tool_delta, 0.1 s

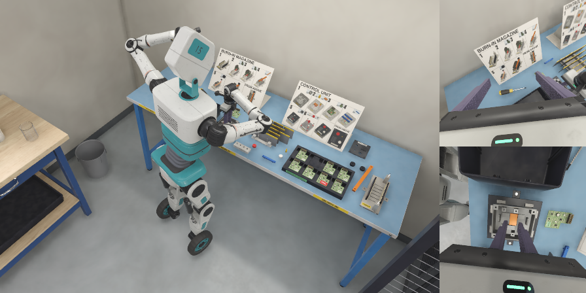R 105 1445 1524, -1 100 1, 57 0 82, 29. L -38 1137 1765, 55 77 34, 53 0 -85, 128. Base. Camera 1505, 3 74 67, 100 -4 0

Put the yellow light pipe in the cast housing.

R475503465500506511500 L500500500 B500500500
